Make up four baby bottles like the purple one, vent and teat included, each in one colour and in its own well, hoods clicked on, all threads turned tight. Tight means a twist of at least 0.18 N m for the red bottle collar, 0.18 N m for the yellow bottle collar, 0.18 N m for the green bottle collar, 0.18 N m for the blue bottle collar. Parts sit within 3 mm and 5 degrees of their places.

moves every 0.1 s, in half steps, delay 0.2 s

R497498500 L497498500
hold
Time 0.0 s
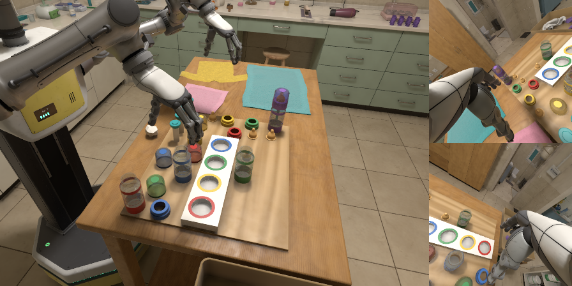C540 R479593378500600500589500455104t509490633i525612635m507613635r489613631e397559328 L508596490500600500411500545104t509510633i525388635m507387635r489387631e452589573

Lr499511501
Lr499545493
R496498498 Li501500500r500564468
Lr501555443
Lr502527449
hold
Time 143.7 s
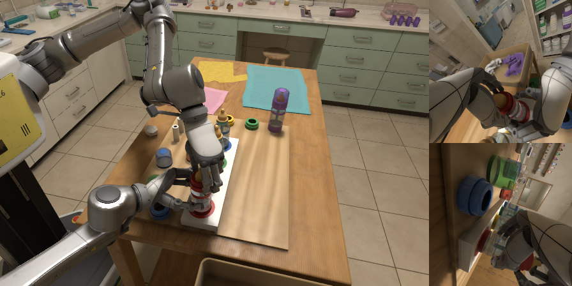C540 R493640365594534496505500600047t513518634i525581636m506582636r489581631e392611275 L495622365499600501436499577058t513486634i526412636m507412636r489457571e454549467

Rt497524495 L497498500500400497500
Rt497524495 L496496498502398499500
Rt497524495i498488498 L496498498502398499500e489484396
Rt497524495 L499498498503398497500
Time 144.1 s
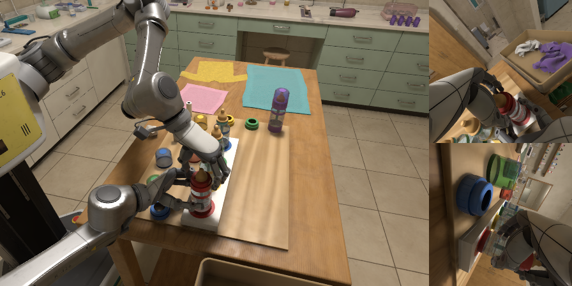C540 R493640365594534495505500600047t513518634i525581636m506582636r489581631e392611275 L495622365499600499401499515058t513486634i526412636m507412636r489457571e453545454

Rt497524495 L498496501504398499500
Rt497524495 L496498501503398500500e483512391
Rt497524494m501491497 L496498501503398500500
Rt497524494 L496498501503398500500
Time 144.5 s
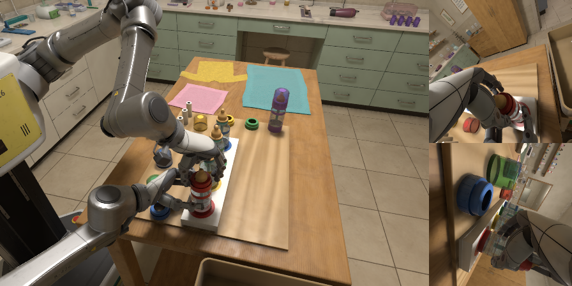C540 R494640365594534495505500600047t513518634i524581636m506582636r489581631e392611275 L495622364500600499423499436058t513486634i526412636m507412636r489457571e449544433

Rt497524495 L496500501503424500500
Rt497524495m500492498 L496500501503466500500
Rt497524495
Rt497524495
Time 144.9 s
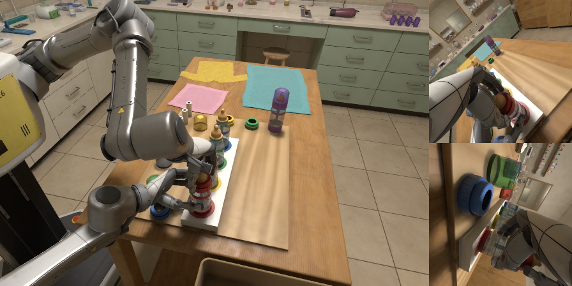C540 R494640364594534496505500600047t513518634i524581636m507581635r489581631e392611275 L495622364500600500457500410058t513486634i526412636m507412636r489457571e447549420

Rt497524495 L497498503500500500500m500501500
Rt497524495 Lt501496500i500504500m500505500
Rt497524495 L498498501500502500500t501495500i500505500m500506500
Rt497524495 Li500505500m500506500
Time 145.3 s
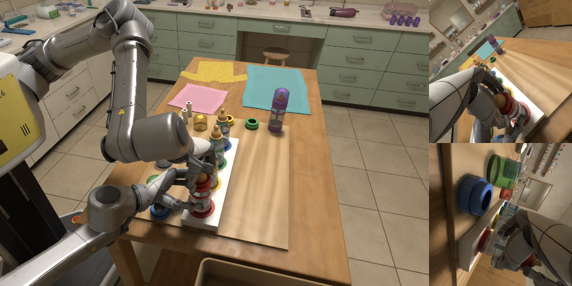C540 R493640364594534495505500600047t513518634i524581636m507581635r489581631e392611275 L495622364500600500457500410056t513486634i526413636m507414636r489457571e447549419

Rt497524495 L498498504500502500500t500501500i500506500m500506500
Rt497524495 L500498503500528500500t500501500i500506500m500501500e502490517
Rt497524495 L500498503499566498500t500499500i500501500m500502499
Rt497524495 L497498503499592498500t501490499i500502499m500503498r500500499
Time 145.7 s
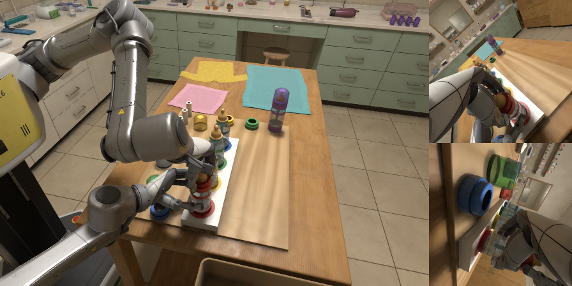C540 R494640364594534495505500600047t513518634i524581636m507581635r489581631e392611275 L495622364500600500449500414050t513485634i526419636m506419636r489457571e447548421

Rt497524495 L495500504498600501500t501483498i499504499m500507498r500500497
Rt497524495 L498500504498602501500t502480497i499507499m500509498e518492595
Rt497524495 L500498503498602501500t501482497i499508499m500509498r500500497
Rt497524495 L497498503497602500500t501482497i499509499m500510498r500500497
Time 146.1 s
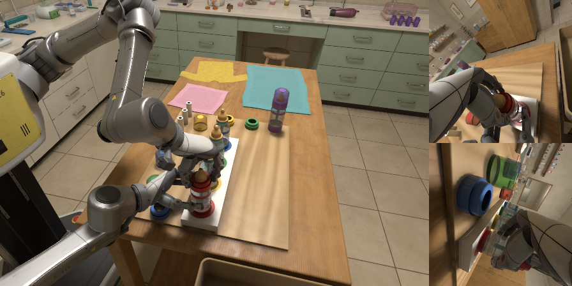C540 R493640365594534496505500600047t513518634i524581636m507582635r489581631e392611275 L495623364500600501405500468048t513482634i525419635m506419635r489457569e450543439

Rt497524495i500488498 L497498503497602500500t501482497r500500497e515522598
Rt497524495 L498498504498602501500t501482497r500500497
Rt497524495 L500498503498602501500t501482497i499509498r500499497e509526574
Rt497524495 L500498503498596501500t501482497r500499497
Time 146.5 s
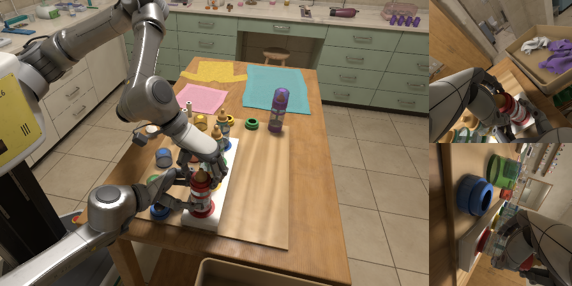C540 R493640365594534495505500600047t513518634i525581636m507582635r489581631e392611275 L495623364500600501409499541047t513482634i526419636m507419636r489457565e453546459

Rt497524495 L498500501497588503500t501482497r500499497
Rt497524495 L500498500497582503500t501482497
Rt497524495 L500498500498582501500t501482497r500499498e522560513
Rt497524495 L500498500498582501500t501482497e535600507
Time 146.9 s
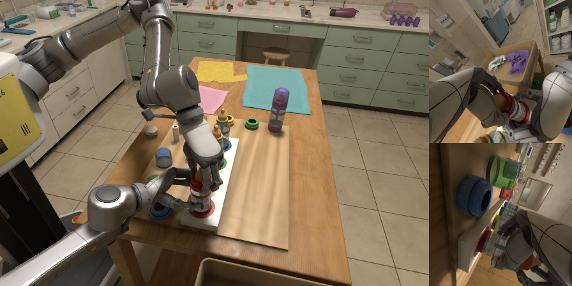C540 R493640365594534495505500600047t513518634i525581636m507582635r489582631e392611275 L495623364500600501454499589047t513482634i526419635m507419636r489455562e454550468

Rt497524495 L500500503498586501500t501482497r500498499
Rt497524495 L500500503500594503500t501482497
Rt497524495 L498500501501600502500t501482497
Rt497524495 L497500500500602503500t501482497
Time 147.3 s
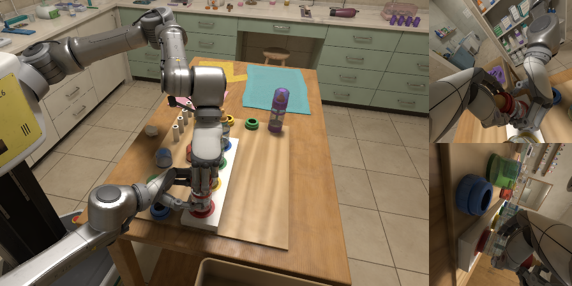C540 R494640365594534495505500600047t513518634i525581636m507582635r489582632e392611275 L495623365501600500516500599047t513482634i526419635m507419636r489454560e460568466

Rt497524495 L497500500501602502500t501482497e505538377
Rt498524495 L497500500501602502500t501482497e493514353
Rt498524495 L496498501503576503500t501482497
Rt498524495 L496498501504536502500t501482497
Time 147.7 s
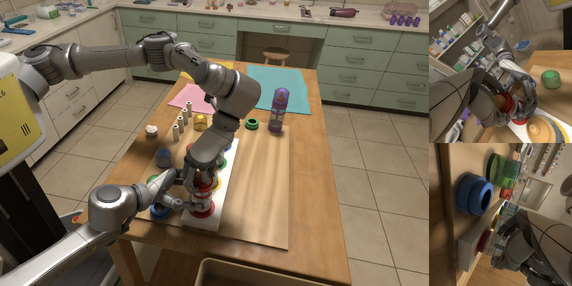C540 R494640365594534495505500600047t513518634i525581636m507582635r489582632e392611275 L495623364501600499579500561047t513482634i526419635m507419636r489453560e462576444

Rt498524495 L497498503503510500500t501482497
Rt498524495 Lt501482497
Rt498524495 L497498503t501483497
Rt498524495m499492498 Lt500492499i500504500m500505499
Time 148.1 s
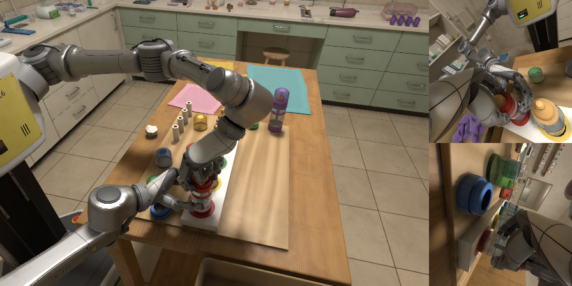C540 R494640365594534495505500600047t513518634i525581636m507582635r489582632e392611275 L495623364499600500588501548047t513482634i526419635m507419636r489453560e461577437

Rt498524495 L497498503502498499500t500501500i500499500m500500501
Rt498524495 Lm500499500
Rt498524495 L498498501500498500500t500501500
Rt498524495 Lt500501500i500499500m500500499
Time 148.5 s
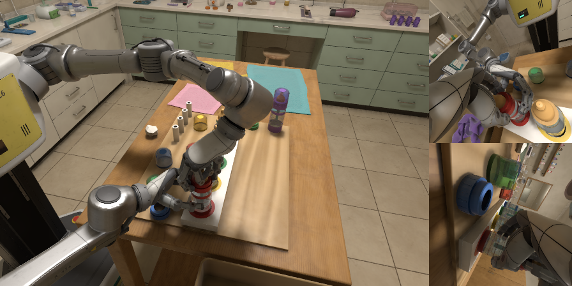C540 R494640365594534496505500600047t513518634i525581636m506582635r489582631e392611275 L495623364500600500587500548050t513483634i526417635m507418636r489453560e461576437

Rt498524495 Lt500502500m500499500
Rt498524495 Lt499504500i500495500m500495500r500501501
Rt498524495i498487497 L497498503499498498500t500502500m500494500r500502505
Rt498524495 L497498503499472498500m500496499r500501506
